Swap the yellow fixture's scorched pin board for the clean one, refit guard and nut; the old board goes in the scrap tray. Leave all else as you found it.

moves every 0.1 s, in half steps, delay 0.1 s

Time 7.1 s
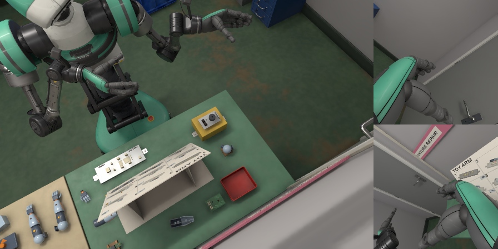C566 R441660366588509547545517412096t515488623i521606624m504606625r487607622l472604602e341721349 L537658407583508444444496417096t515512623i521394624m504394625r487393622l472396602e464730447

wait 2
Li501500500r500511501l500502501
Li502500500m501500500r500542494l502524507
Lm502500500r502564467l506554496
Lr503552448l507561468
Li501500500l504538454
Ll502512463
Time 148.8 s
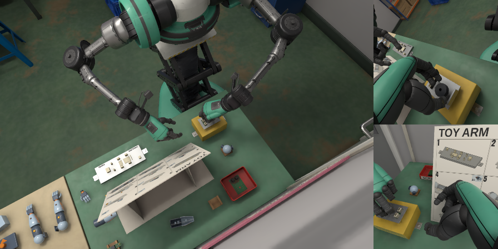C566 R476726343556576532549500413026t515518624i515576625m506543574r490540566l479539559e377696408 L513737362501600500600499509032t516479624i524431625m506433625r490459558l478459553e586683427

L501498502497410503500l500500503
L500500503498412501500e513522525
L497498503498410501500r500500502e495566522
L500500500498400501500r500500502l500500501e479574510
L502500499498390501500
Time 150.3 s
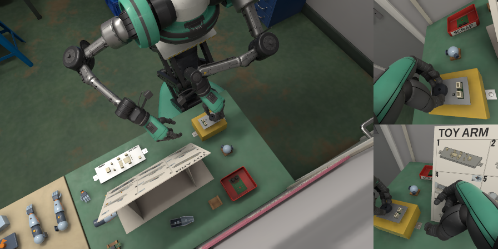C566 R476726343556576532549500413026t515518624i515576625m506543574r490540566l479539559e377696408 L514738362500600499418500558022t514473625i524437626m506436626r490460566l479461560e566699420

Le502492496
L500504500502532499500i499504499r500500497l501500497e536464499
L502506499502578499500t501494499m500505499r500500497
L500506500504608499500l500499498
L500506500504616499500r500499498l500499498
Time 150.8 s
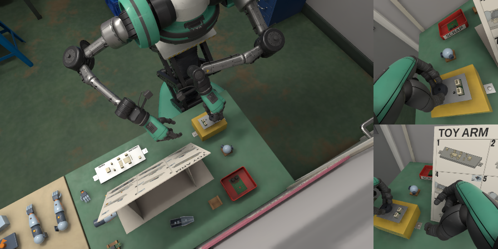C566 R476726343556576532549500413026t515518624i515576625m506543574r490540566l479539559e377696408 L514738362500600499435501576018t515471624i523438625m506438625r490460562l479461557e573694421

L499506498503616500500
L498506501503616500500
L498506501503612500500e551464538
L498508501501604502500
L498508501501598502500t500492498m500503499r500499499
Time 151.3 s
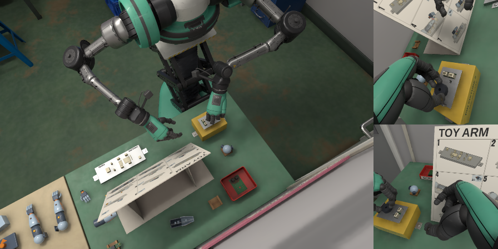C566 R476726343556576532549500413026t515518624i515576625m506543574r490540566l479539559e377696408 L514737362501600501532499595018t515471624i523438625m506438626r490459561l479460555e591685433

L500508500501594502500
L500506500501594502500
L499506498500596500500
L497508500501602502500
L498506501501608502500
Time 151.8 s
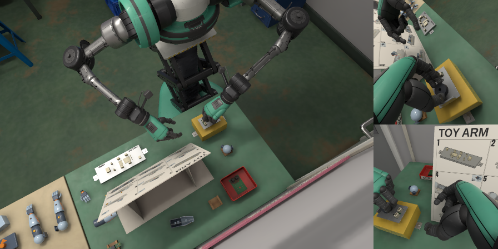C566 R476726343556576532549500413026t515518624i515576625m506543574r490540566l479539559e377696408 L513737362501600500593499538017t515471624i523438625m506439625r490458560l479460555e590682431

L498506501501614502500
L498506501503616500500e412494433
L498506501503618500500t500494499e402480433
L498504501502604499500t500495499i500501500m500501499
L498502501502580499500t499500500i500497500m500497500r500500502l500500502e427480463
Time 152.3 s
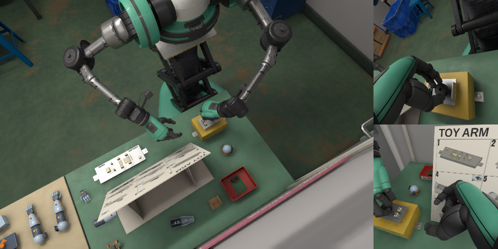C566 R476726343556577532549500413026t515518624i515576625m506543574r490540566l479539559e377696408 L513738362500600500582500442017t516471624i523438625m506439625r490458560l479460555e571682416

L500502500500520500500t499504500i500493500m501492500l500501504
L499502498500450500500t498506500i500493500m501491500l500501504
L500500500500402503500t498506500r500500502e587514547
L501498502500386503500t499505500m500497500l500500502
L501496502498384504500r499500502
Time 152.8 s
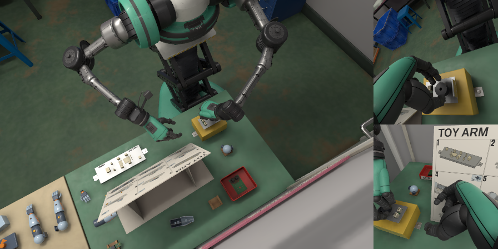C566 R476726343556576532549500413026t515518624i515576625m506543574r490540566l479539559e377696408 L513738362501600500584499445030t515476624i524431625m507431625r490458562l479461559e572682416

L500496500497384503500t501500500r499500502e584492565
L499494498497390503500
L500494500497402503500r500501501
L500496500498410504500t500499500e534482531
L498498501500412503500r500501501e518520527
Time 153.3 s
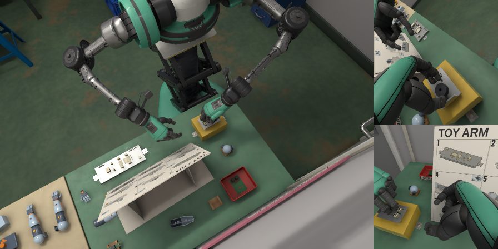C566 R476726343556576532549500413026t515518624i515576625m506543574r490540566l479539559e377696408 L513737362501600500591499540032t515477624i524430625m506430625r490459565l478461560e591679430

L498498501498410501500e501564523
L500498500498402501500e486576514
L502500499498392501500
L502500499497386500500
L500502500499384498500
